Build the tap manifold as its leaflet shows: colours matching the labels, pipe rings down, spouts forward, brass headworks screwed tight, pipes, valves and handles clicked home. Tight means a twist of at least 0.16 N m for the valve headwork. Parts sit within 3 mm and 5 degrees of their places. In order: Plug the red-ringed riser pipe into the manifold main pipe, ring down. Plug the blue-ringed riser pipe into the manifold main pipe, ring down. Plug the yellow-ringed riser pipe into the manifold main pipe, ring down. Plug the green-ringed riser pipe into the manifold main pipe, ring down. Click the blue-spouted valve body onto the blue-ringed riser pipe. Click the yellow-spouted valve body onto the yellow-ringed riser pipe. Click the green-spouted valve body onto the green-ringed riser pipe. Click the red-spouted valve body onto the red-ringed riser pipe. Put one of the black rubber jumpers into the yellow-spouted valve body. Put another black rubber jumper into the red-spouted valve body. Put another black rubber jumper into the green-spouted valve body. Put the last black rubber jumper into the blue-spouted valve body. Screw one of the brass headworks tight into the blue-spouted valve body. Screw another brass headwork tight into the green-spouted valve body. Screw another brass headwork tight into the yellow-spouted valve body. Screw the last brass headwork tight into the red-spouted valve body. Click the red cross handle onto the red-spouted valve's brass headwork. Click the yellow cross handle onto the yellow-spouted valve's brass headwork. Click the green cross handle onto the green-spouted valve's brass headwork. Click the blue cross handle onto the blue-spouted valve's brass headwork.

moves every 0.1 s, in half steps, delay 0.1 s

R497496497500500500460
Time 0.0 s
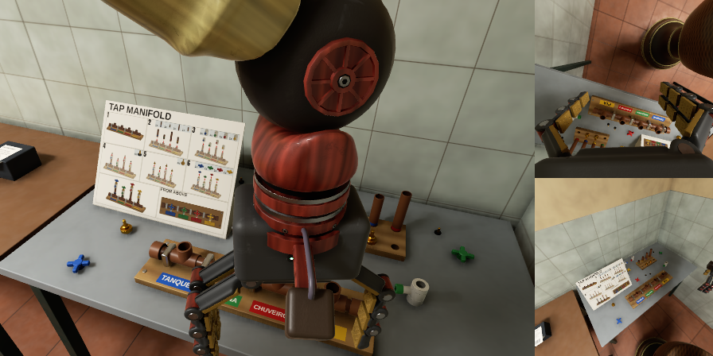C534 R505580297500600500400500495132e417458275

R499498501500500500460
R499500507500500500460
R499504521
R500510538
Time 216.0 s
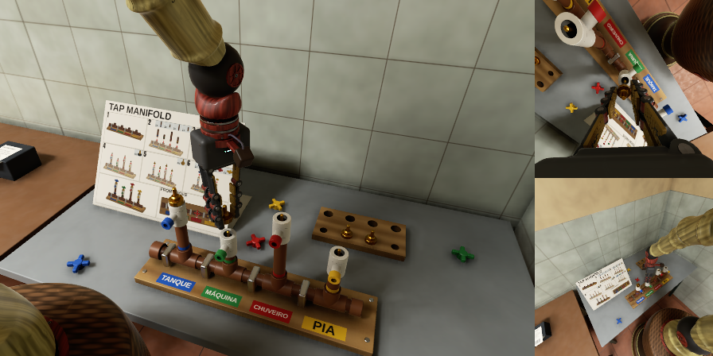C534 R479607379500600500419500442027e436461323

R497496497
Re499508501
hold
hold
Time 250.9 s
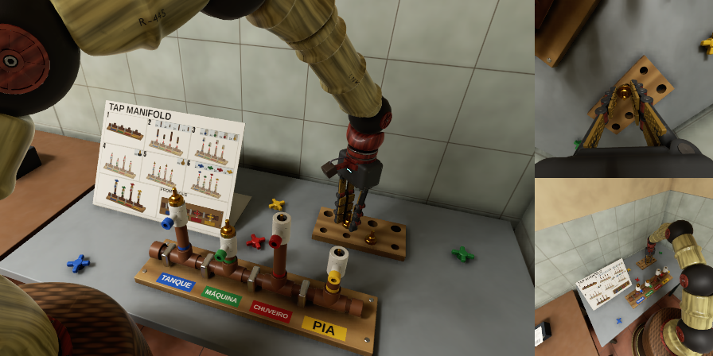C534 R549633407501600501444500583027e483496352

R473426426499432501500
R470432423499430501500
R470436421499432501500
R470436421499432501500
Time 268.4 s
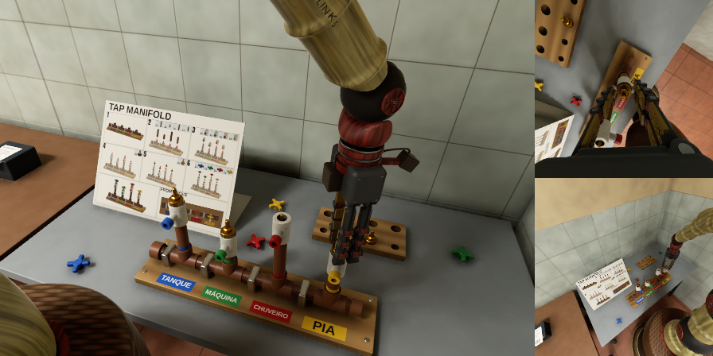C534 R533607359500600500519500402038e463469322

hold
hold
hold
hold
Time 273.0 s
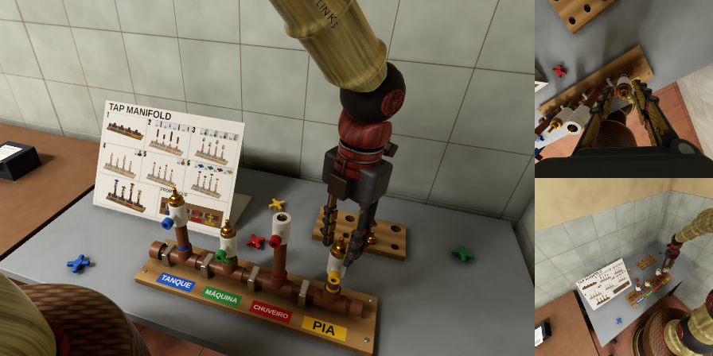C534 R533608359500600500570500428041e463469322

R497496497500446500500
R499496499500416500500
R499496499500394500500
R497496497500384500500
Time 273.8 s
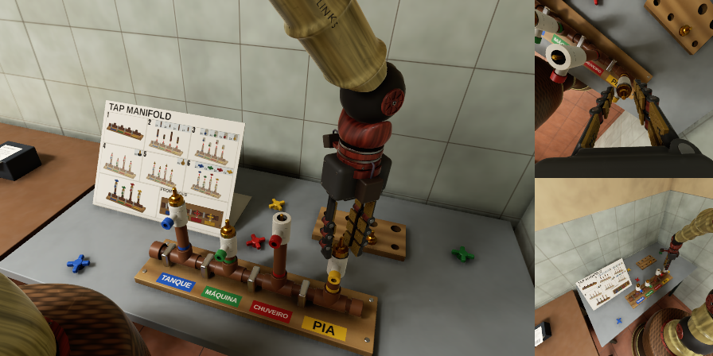C534 R533608359500600500583500556041e463469322

R497496497500382500500
R497496497500382500500
R499496499500380500500
R499498499501380501500
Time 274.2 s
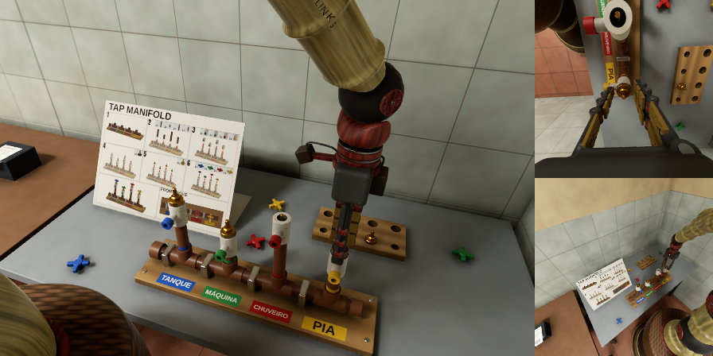C534 R533608359500600500512500599041e463469322

R499496499501382501500
R498496496500382500500
R498496496500382500500
R497498497500382500500
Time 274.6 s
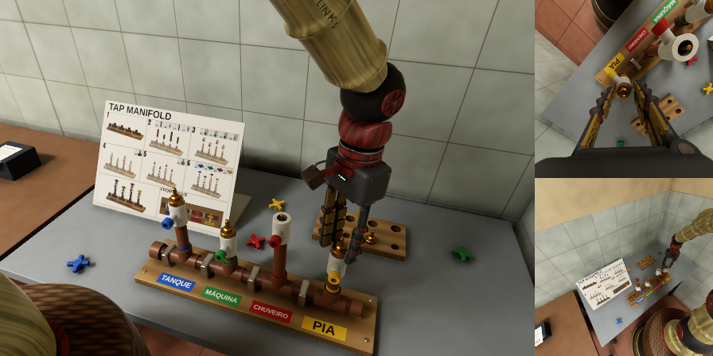C534 R533607359500600500433500575041e463469322

R499498499500382500500
R499496499501380499500
R499496499501384499500
R497496497500402500500
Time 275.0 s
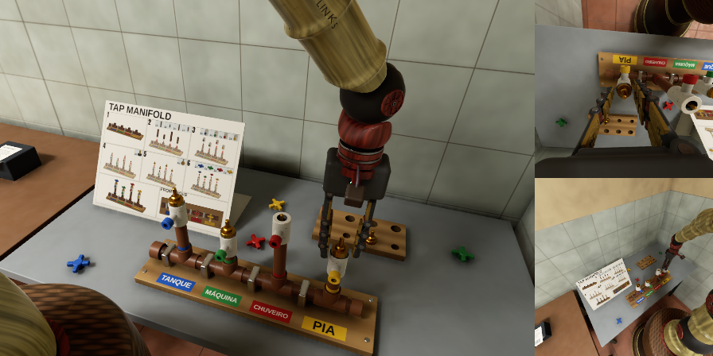C534 R533608359500600500400500500041e463469322

R497496497500426500460
R499496499500458500500
hold
hold
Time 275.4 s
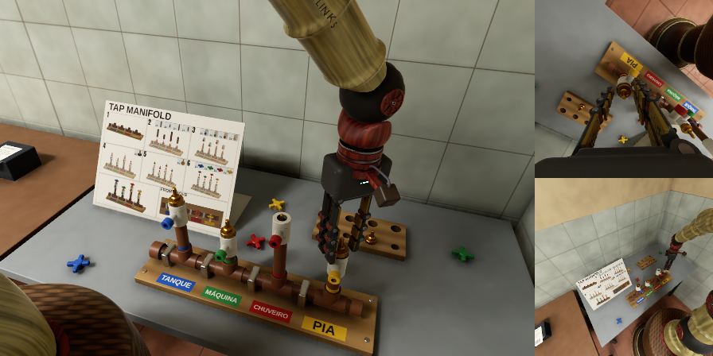C534 R533607359500600500406500465040e463469322

hold
hold
hold
hold
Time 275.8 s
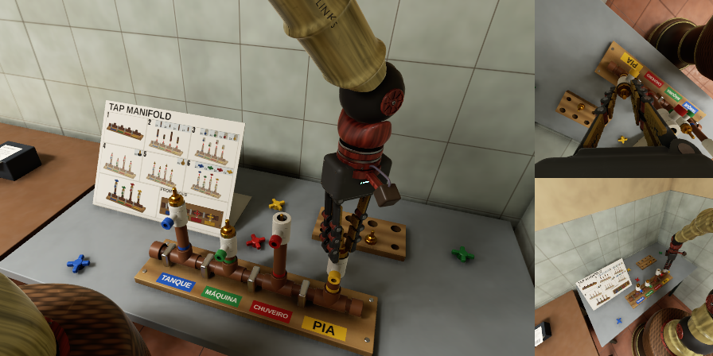C534 R533607359500600500406500466027e463469322

hold
hold
hold
hold
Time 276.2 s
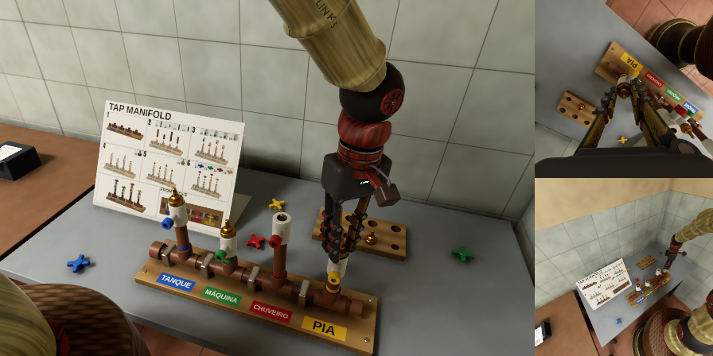C534 R533607359500600500406500466027e463469322

R497498497500524500500
R497498497500552500500
R497498497500580500500
R497498497500598500500
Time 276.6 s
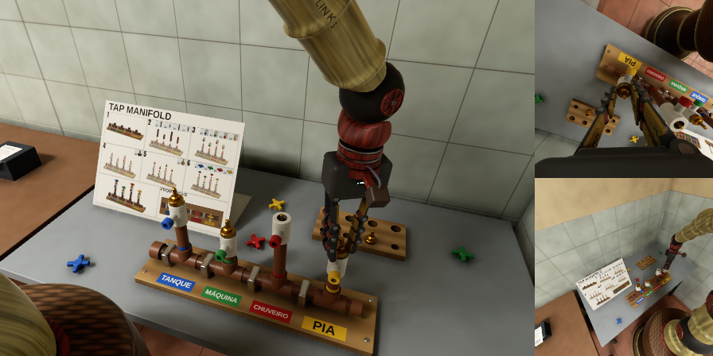C534 R533607359500600500400500498027e463469322

R497498497500608500500
R499498499500610500500
R499498499500612500500
R499498499500612500500
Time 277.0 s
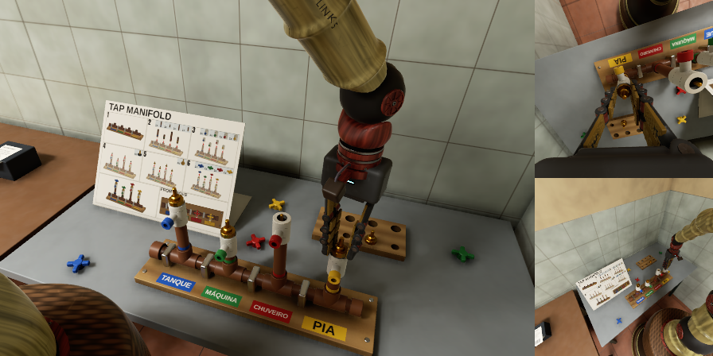C534 R533608359500600500427500569027e463469322

R499498499500610500500
R499498499500610500500
R499498499500610500500
R499498499499610499500
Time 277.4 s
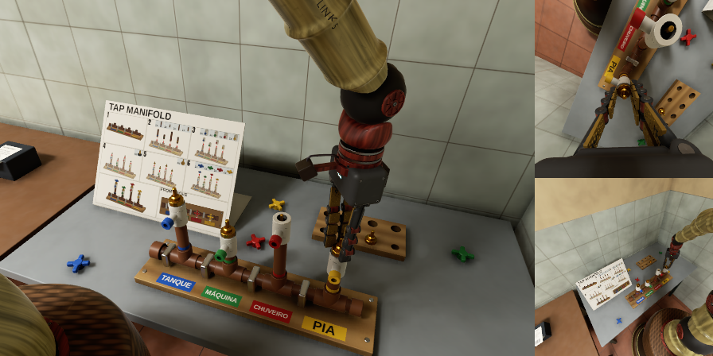C534 R533608359500600500498500600027e463469322

R499498499499612499500
R499498499500610500500
R499498499500598500500
R499498499500582500500
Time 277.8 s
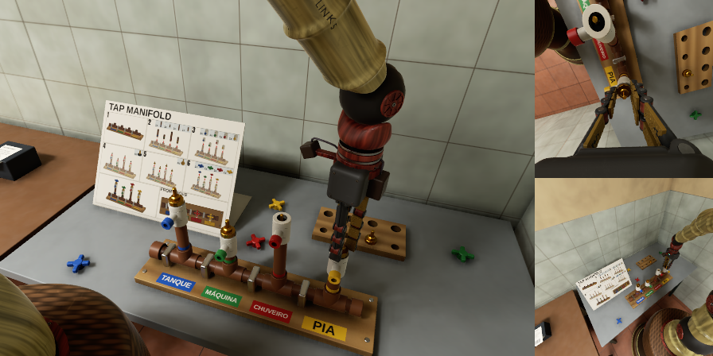C534 R533608359500600500567500574027e463469322

R499498499500568500500
R499498499500556500500
R499498499500542500500
R499498499499532501500
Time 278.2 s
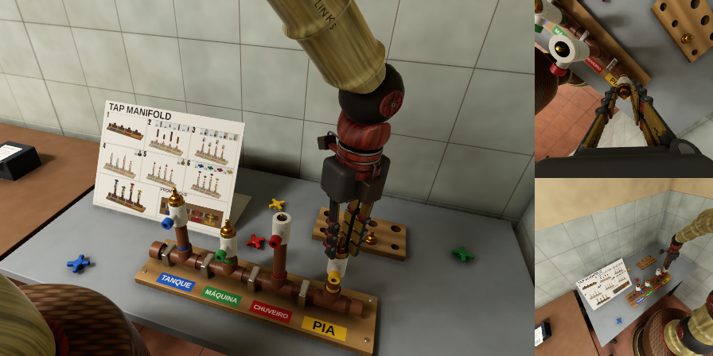C534 R533608359500600501591499541027e463469322

R500498500499518501500
hold
R499498499500502500500
hold
R499496499500500500500
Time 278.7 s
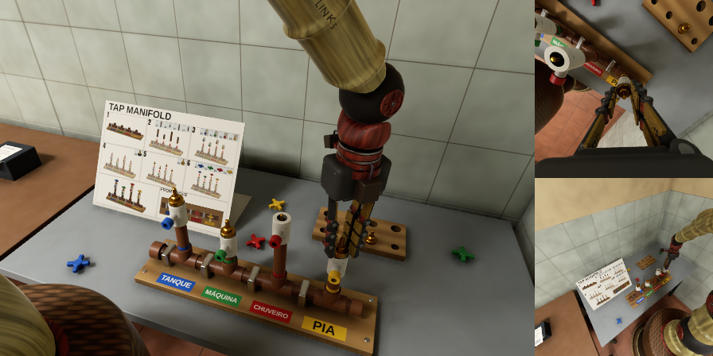C534 R533608359500600500594500534026e463469322

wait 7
R497496497500500500515
R499496499
R500496497500502500500
hold
hold
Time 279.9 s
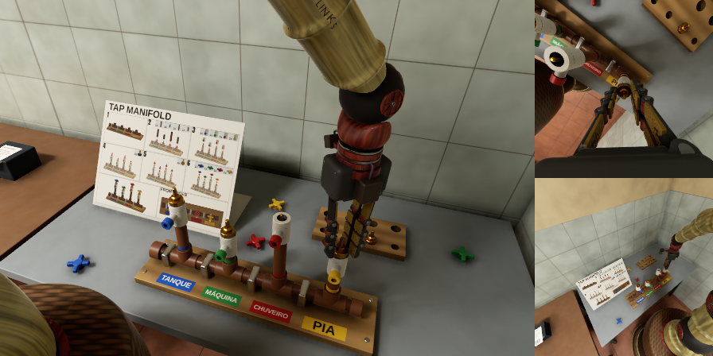C534 R533608359500600500594500534033e463469322

hold
R497498497
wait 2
R499496499
R499492499
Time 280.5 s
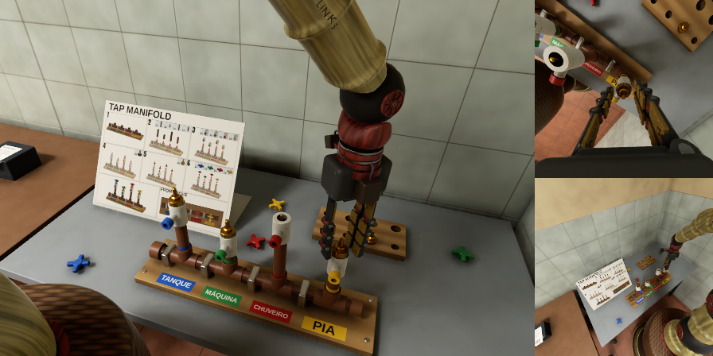C534 R533608359500600500594500534042e463469322

R499484499
R497466497
R497448497500500500506
R500428500500494500500
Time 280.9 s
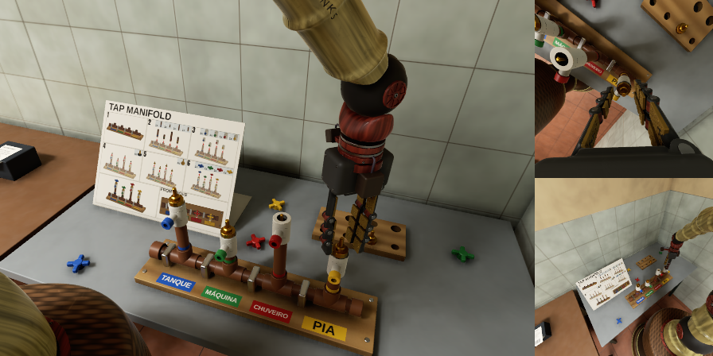C534 R533602359500600500594500534042e460467321

R505422507500486500500
R515442525500468500500
R529472543500452500500
R539510555499440501500
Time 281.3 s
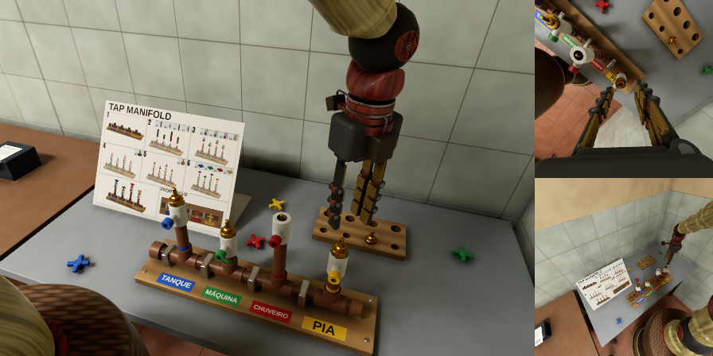C534 R536591364500600500585500553048e459465321

R542536558500436500500
R538550556501434501500
R535550557503432500500
R535550557501432499500
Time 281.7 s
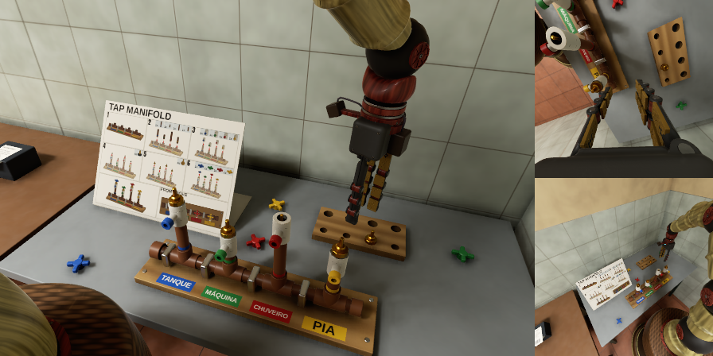C534 R545600376499600500552501585048e470474330

R536552558501432499500
R539554558501432499500
R539556558503432500500
R538556556504432498500
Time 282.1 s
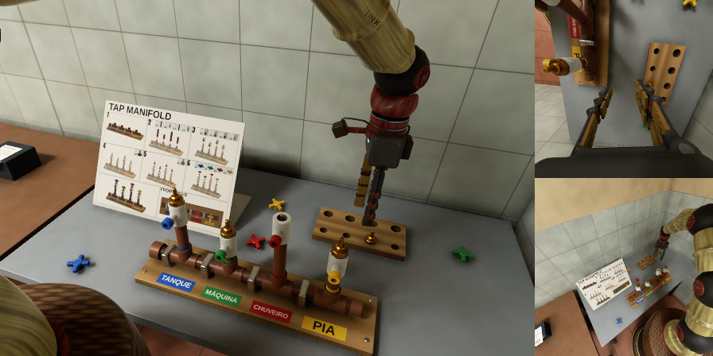C534 R553611389499600499506501600048e480485340

R538556556503432497500
R536556555503432497500
R536556555501436499500
R533554550501452499500
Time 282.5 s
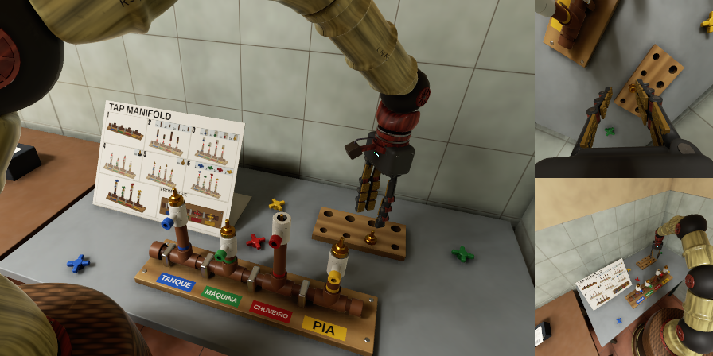C534 R561624401499600499459500591048e489499349

R529550543501472499500
R518542525
R507532510
R500518500503500497500
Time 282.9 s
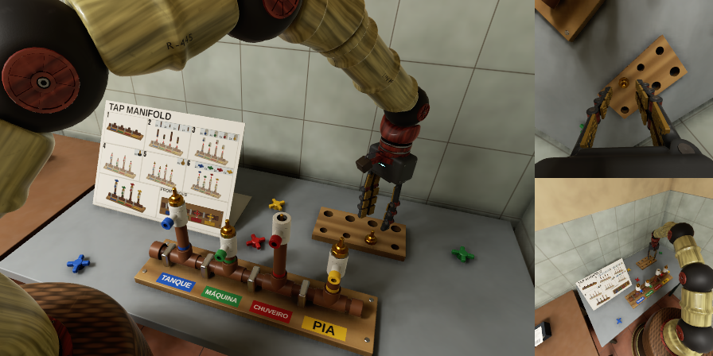C534 R566634407499600499448500585048e493509354

R499508499
R499500499
hold
hold
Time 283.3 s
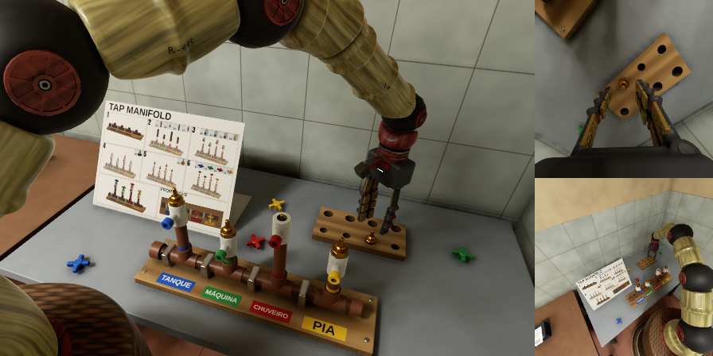C534 R566635407500600500448500585048e493510354

hold
R497504497
R498512496500500500493
R500526497
R501536499
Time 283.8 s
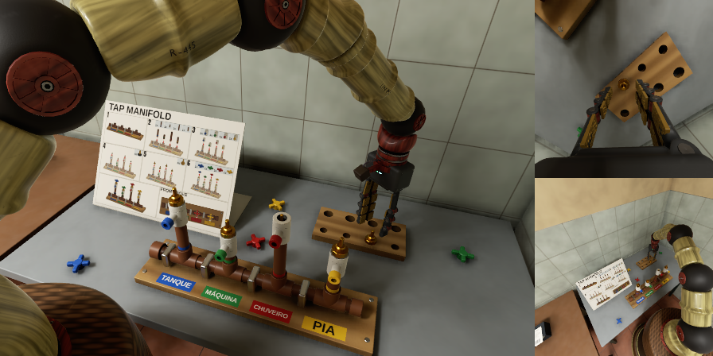C534 R566638407500600500448500585048e494512355

R499542499
R499538499
R497528497
R497514497
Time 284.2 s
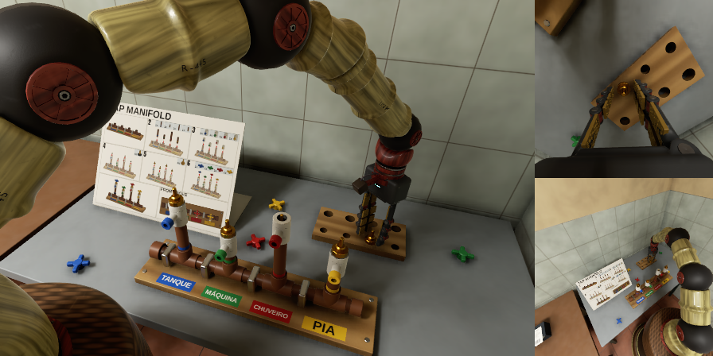C534 R566647407500600500448500585041e496517356

R497504497
hold
hold
R497496497500500500460
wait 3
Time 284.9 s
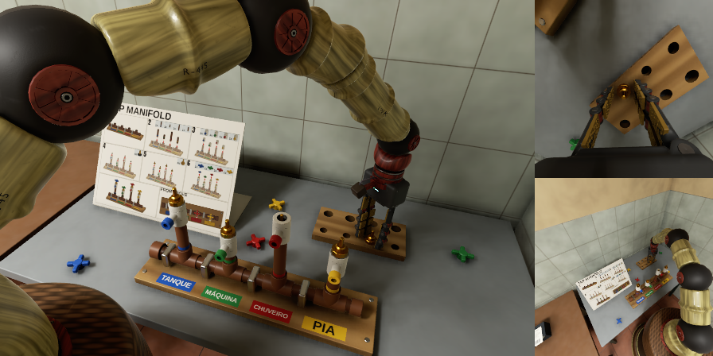C534 R566648407500600500448500585041e496517356

hold
hold
hold
R499496499
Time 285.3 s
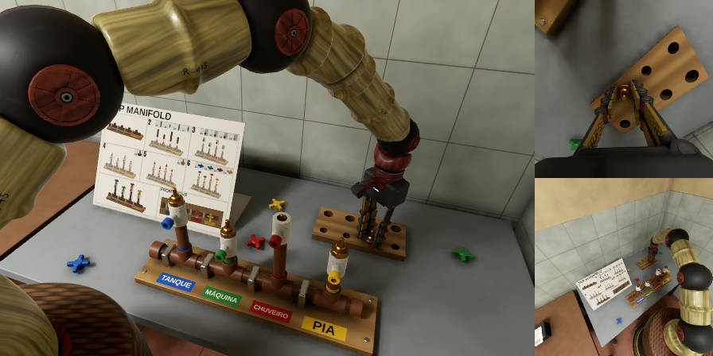C534 R566648407500600500448500585028e496517356

hold
hold
hold
hold
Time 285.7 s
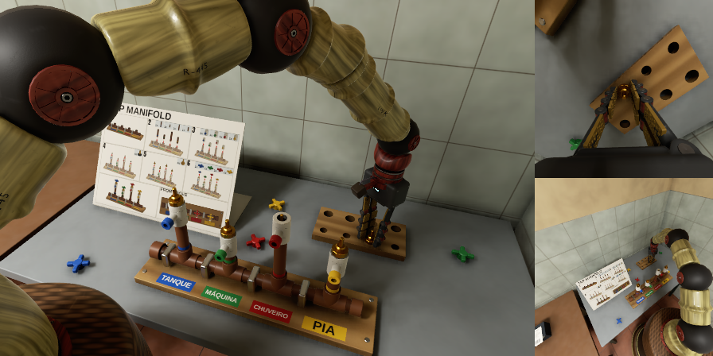C534 R566648407500600500448500585027e496518356

R499490499
R497482497
R496464496500498500500
R488444492501494501500
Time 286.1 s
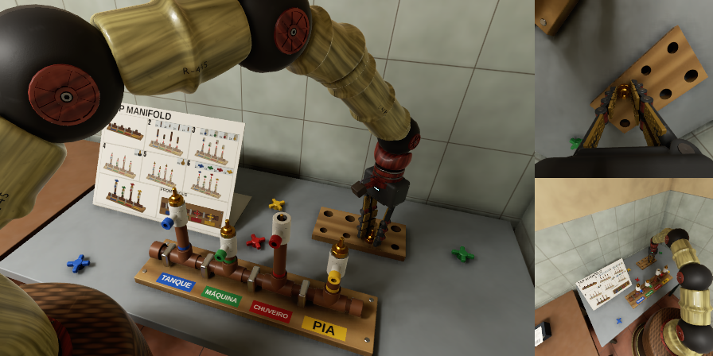C534 R566646407500600500447500585027e495515356

R472424483501480501500
R456414471500466500500
R442410463500454500500
R433412458499446501500
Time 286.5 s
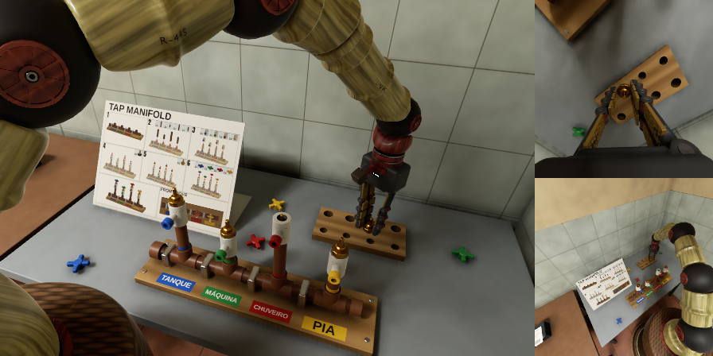C534 R559632403501600501434500575027e488499350

R427418455499442501500
R424420452499442501500
R422422452499444501500
R422422452497444503500
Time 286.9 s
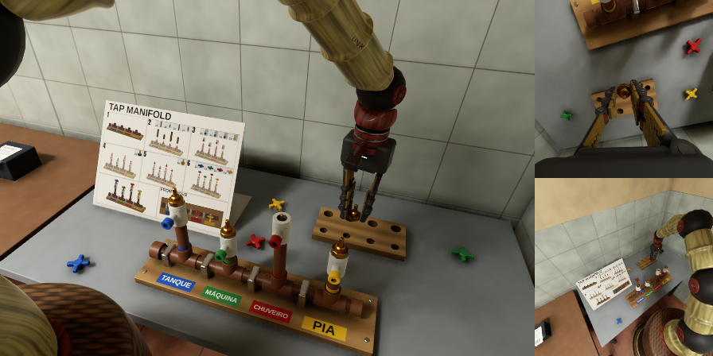C534 R545615394501600501410501543027e474482341

R422422452497442503500
R422424452499442501500
R420426451499442501500
R421426450499444501500
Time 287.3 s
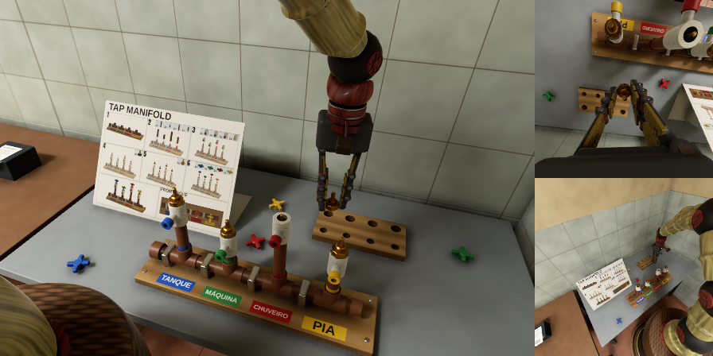C534 R529600385501600501400501503027e458468330

R421430450497446503500
R421436450497450503500
R427452455499464501500
R436468460500480503500
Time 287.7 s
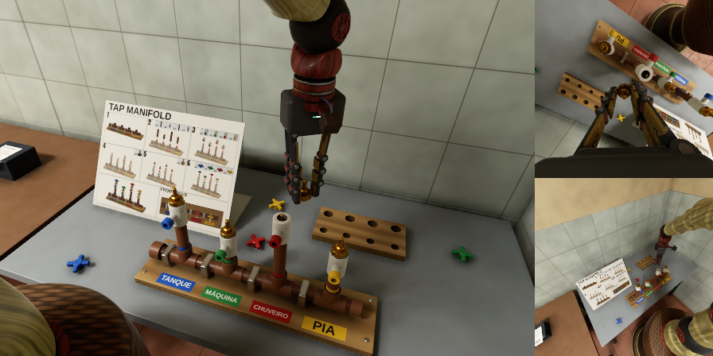C534 R513587375501600500406501467027e442459319

R456494474
R480514487
R493520496
R499512499
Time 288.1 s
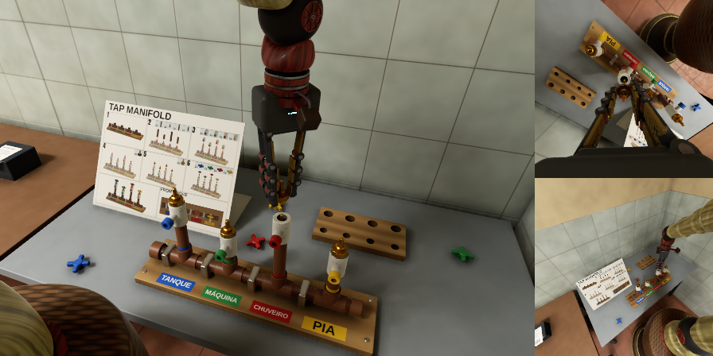C534 R506587370500600500407500462027e439458316

hold
hold
hold
hold
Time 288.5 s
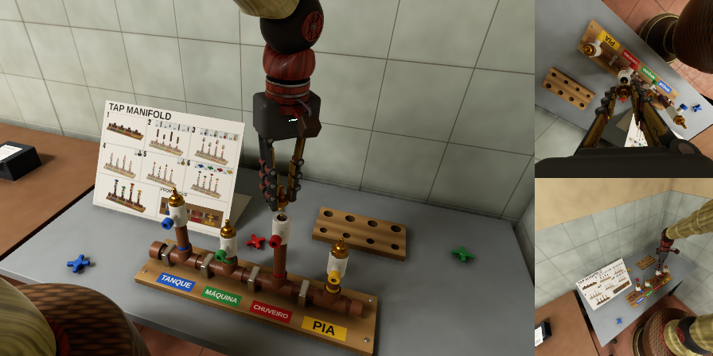C534 R506588370500600500407500462027e439459316

hold
hold
hold
hold
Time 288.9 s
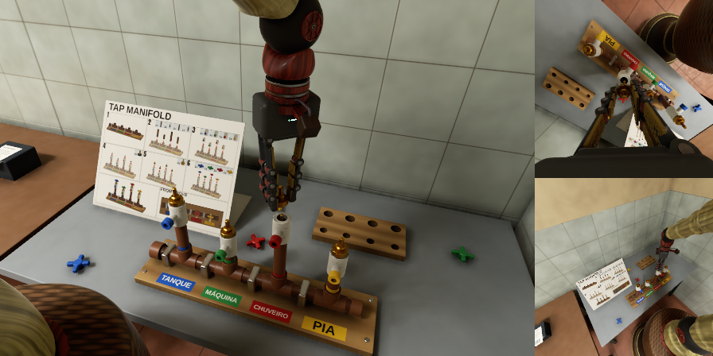C534 R506588370500600500407500462027e440459317

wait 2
R500500494
R501502490
R501502487
R501502487
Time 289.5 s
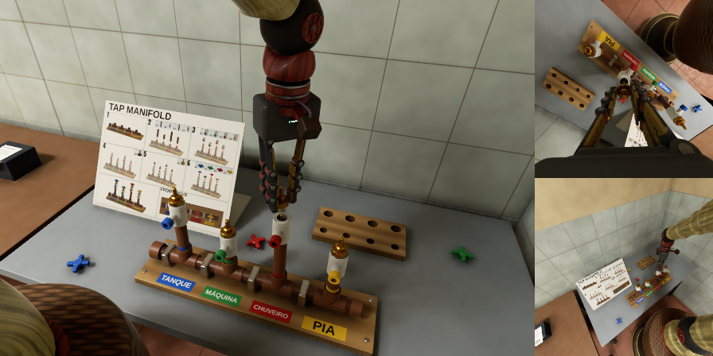C534 R506589369500600500407500462027e440459316

R501502490
R502504491
R501506493
R498508496
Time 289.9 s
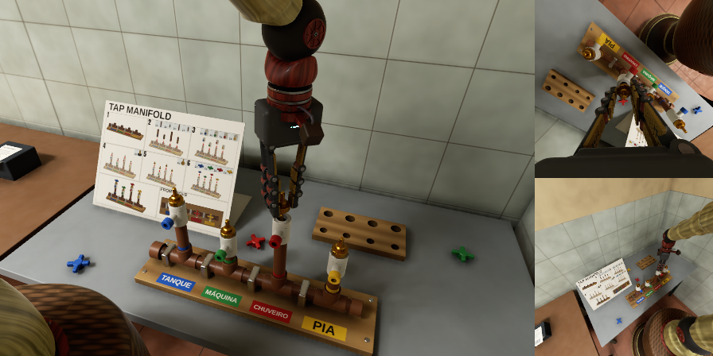C534 R507591368500600500407500462027e441459316

R499508499
R499508499
R499508499
R497506497
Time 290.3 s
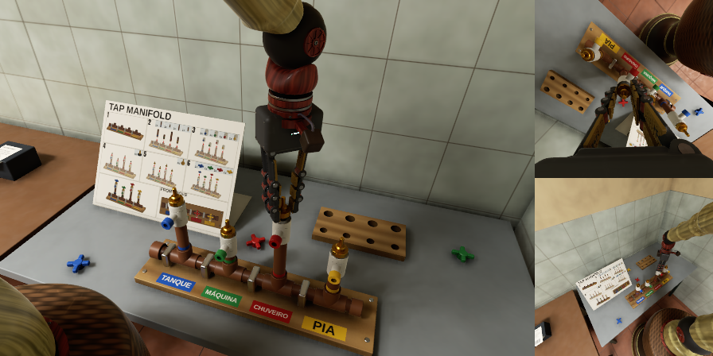C534 R507593368500600500407500462027e442460317

R497502497
hold
hold
R499502499500524500500
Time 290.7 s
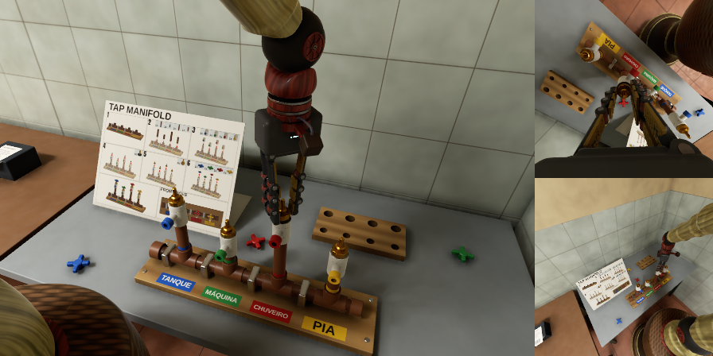C534 R507594368500600500407500462027e442460317

R499502499500552500500
R497502497500584500500
R498502496500604500500
R498502496500614500500
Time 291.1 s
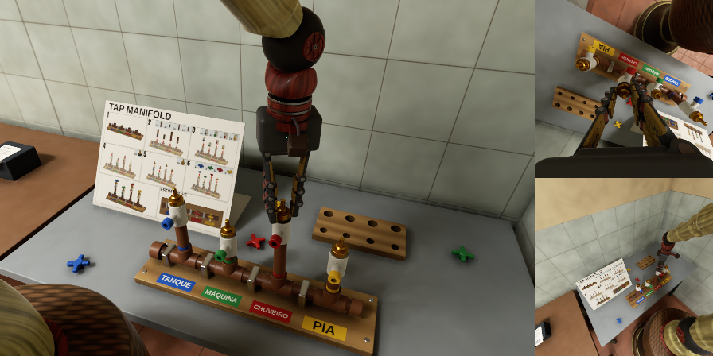C534 R507594367500600500400500504027e442460317

R497502497500616500500
R497502497499616499500
R497502497499616499500
R499502499500616500500
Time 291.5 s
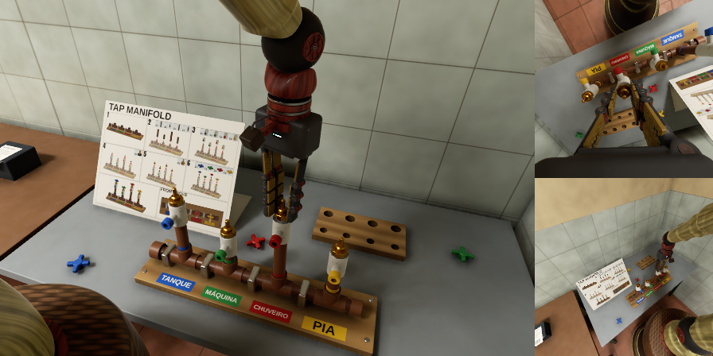C534 R507594367500600500435500576027e442460317

R500502497500616500500
R500502497500616500500
R497502497500618500500
R499502499499618499500
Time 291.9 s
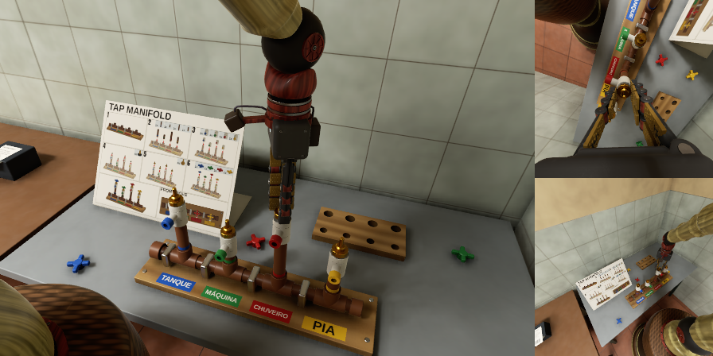C534 R507594367500600500511500599027e442460317

R499502499500616500500
R499500499500616500500
R500500497500616500500
R499500499500616500500
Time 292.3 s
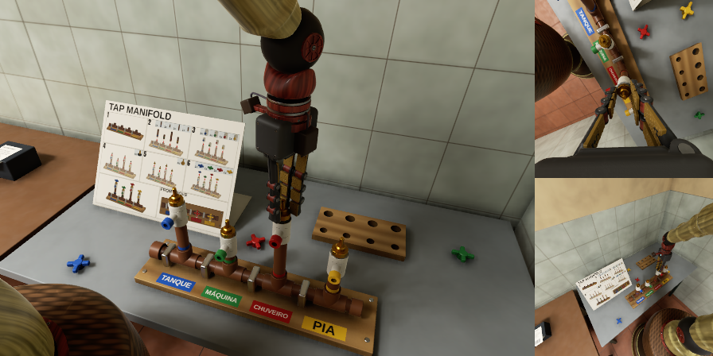C534 R506594367500600500580500559027e442460317

R499498499500616500500
R499498499500618500500
R499498499500614500500
R499498499500596500500
